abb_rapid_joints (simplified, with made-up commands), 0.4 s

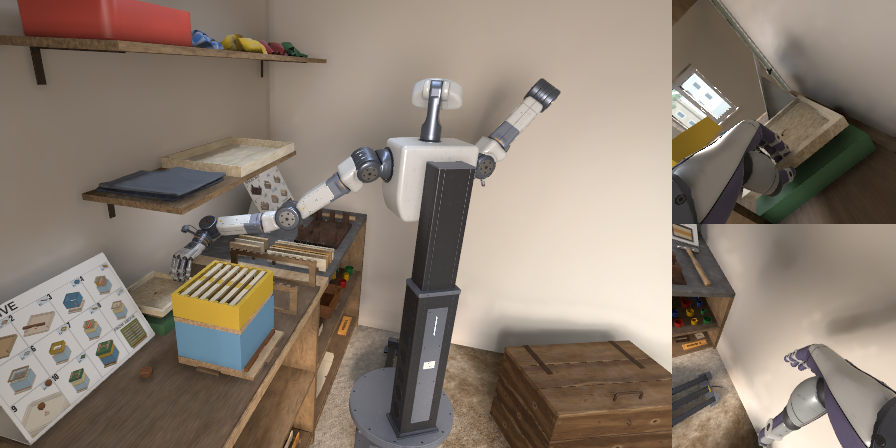R joints 1 140 -38 122 -28 7 155, 412 -470 347, 0 0 -100, 100 0 0, 96, tips 15 -12 123, 21 106 124, 4 106 125, -13 107 122, -28 104 102. L joints 21 45 59 31 -60 -71 91, 149 881 86, -31 23 -92, 74 -56 -39, 7, tips 16 -35 124, 22 -58 126, 4 -57 125, -13 -55 122, -28 -54 109. Torso joints 813. Base. Camera -1268 706 835, 90 -26 -36, -26 -97 5
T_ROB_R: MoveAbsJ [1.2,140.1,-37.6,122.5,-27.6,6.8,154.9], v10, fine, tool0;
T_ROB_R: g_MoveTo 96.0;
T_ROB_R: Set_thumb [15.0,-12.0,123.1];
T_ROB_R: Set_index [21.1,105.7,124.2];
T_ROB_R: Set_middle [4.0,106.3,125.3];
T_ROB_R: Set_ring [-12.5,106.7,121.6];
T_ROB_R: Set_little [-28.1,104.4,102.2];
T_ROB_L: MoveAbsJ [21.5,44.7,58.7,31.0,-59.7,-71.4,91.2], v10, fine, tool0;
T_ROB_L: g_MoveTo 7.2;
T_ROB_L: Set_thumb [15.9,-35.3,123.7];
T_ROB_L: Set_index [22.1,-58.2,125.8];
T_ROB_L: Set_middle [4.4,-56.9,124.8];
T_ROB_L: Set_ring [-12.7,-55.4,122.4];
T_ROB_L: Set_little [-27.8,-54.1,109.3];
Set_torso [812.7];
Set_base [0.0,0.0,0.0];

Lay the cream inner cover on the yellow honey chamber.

T_ROB_R: MoveAbsJ [1.2,140.0,-37.7,122.4,-27.6,6.8,154.8], v10, fine, tool0;
T_ROB_L: MoveAbsJ [20.3,43.2,59.6,38.3,-58.7,-74.2,86.4], v80, fine, tool0;
T_ROB_L: g_MoveTo 0.0;
T_ROB_L: Set_thumb [18.4,-63.5,110.9];
T_ROB_L: Set_index [20.2,-40.4,118.6];
T_ROB_L: Set_middle [4.8,-49.0,121.0];
T_ROB_L: Set_ring [-11.8,-50.3,120.2];
T_ROB_L: Set_little [-27.9,-54.1,109.2];
Set_base [-0.2,0.1,0.0];
